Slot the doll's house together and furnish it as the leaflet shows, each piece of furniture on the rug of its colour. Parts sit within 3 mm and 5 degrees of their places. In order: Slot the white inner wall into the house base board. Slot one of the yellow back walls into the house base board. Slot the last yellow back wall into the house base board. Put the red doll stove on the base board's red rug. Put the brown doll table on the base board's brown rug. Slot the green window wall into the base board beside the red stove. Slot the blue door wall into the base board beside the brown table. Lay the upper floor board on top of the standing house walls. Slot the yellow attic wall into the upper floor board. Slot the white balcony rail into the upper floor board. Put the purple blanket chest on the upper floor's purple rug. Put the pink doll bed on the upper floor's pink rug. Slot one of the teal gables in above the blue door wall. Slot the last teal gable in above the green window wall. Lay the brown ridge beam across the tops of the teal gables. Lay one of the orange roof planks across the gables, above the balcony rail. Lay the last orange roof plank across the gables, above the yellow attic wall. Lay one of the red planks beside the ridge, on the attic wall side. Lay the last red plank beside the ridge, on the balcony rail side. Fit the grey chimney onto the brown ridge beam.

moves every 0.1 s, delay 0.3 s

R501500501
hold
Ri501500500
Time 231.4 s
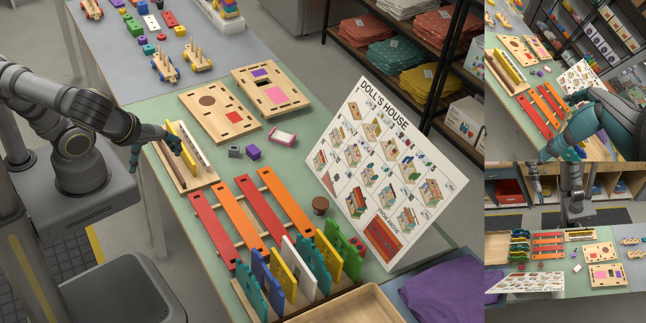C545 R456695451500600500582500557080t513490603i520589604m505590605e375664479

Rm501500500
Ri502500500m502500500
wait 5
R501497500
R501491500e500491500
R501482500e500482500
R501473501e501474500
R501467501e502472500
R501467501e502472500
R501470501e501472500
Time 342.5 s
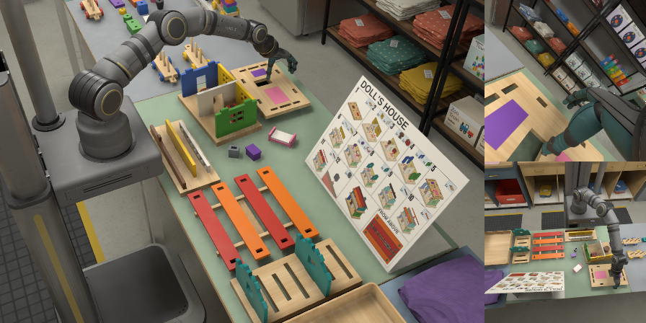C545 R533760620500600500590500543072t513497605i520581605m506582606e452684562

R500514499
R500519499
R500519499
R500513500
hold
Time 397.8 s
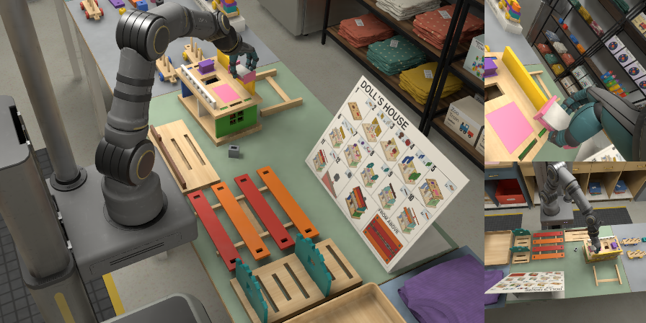C545 R499723569499600499578501563037t513512605i520563605m505562605e452642485

R497524501
hold
hold
hold
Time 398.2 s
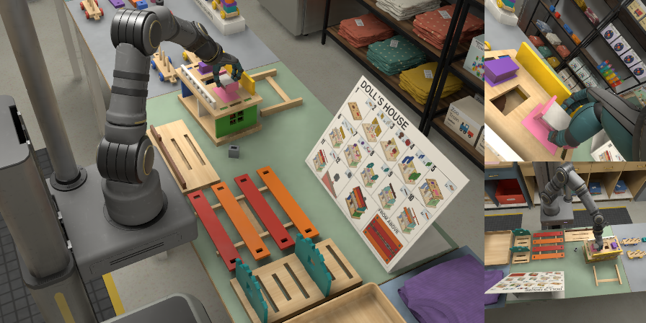C545 R490736573500600500585500553037t513512605i520563605m505562605e447647494

R500500499
hold
R500500499
R501502499
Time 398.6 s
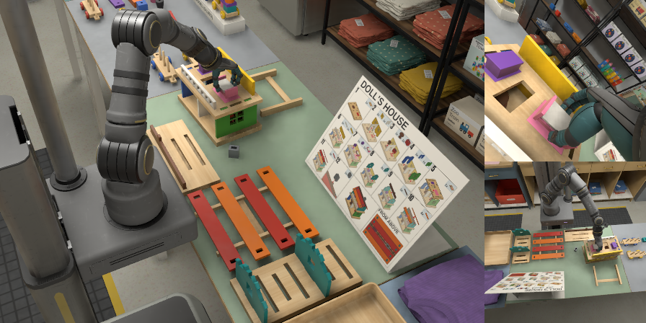C545 R490739573500600500585500552037t513512605i520563605m505562605e447648496

R501503499500501501500
R502504499
R502505500
R501505500500501501500t500512498m500495499
R501504500
R500502499
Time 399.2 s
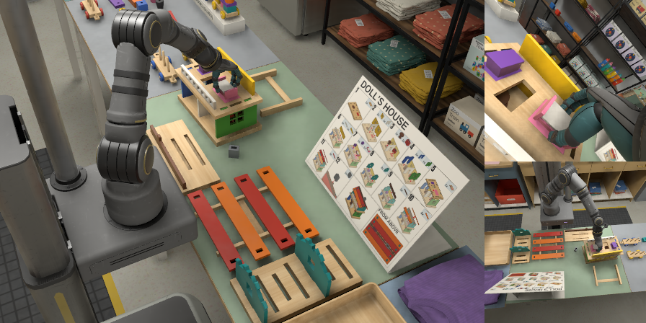C545 R490740573499600500585501552037t513512605i520563605m505562605e447648496

hold
hold
R501500499
hold
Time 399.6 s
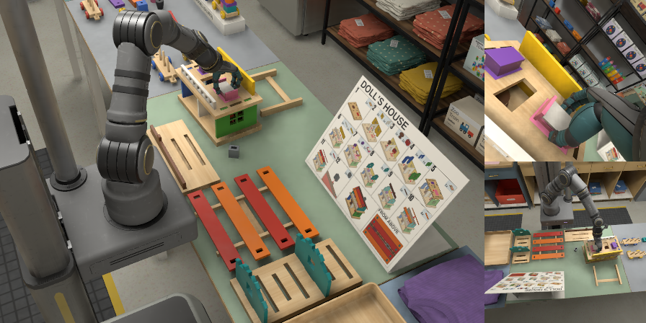C545 R490742573498600500586502551037t512513604i520563605m505563605e447649497

hold
hold
hold
R501501499
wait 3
Rt501506500i500497500m500497500
Rt500501500i500499500m500499500
Rt500499500i500501500m500501500
Rt500499500i500502500m500502500
